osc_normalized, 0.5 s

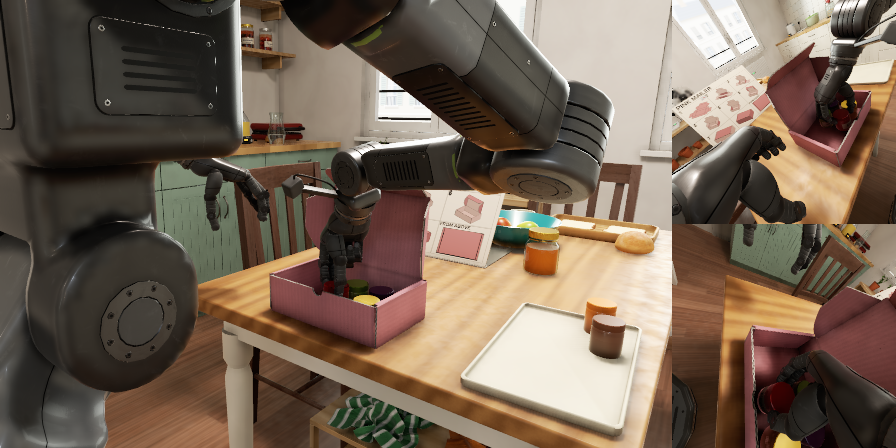R 408 24 65, -11 -10 -99, 61 78 -15, 38, tips 16 19 124, 24 71 125, 7 73 126, -10 43 56, -22 42 51. L 390 242 153, 0 -25 -97, -84 52 -14, 76, tips 15 -1 124, 21 -92 125, 4 -92 125, -13 -93 122, -28 -94 107. Base. Camera -218 -454 353, 78 59 -22, 61 -79 1

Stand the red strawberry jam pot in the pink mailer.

[-0.001, 0.001, -0.063, -0.003, 0.004, 0.002, 0.52, -0.009, -0.002, 0.001, 0.000, 0.000, 0.000, 0.000, 0.000, 0.000, 0.000, 0.000, 0.000, 0.000, 0.000, 0.000, -0.003, 0.001, 0.001, 0.000, 0.000, 0.000, -0.58, 0.000, 0.000, 0.000, 0.000, 0.000, 0.000, 0.000, 0.000, 0.000, 0.000, 0.000, 0.000, 0.000, 0.000, 0.000, 0.000, 0.000, 0.000]
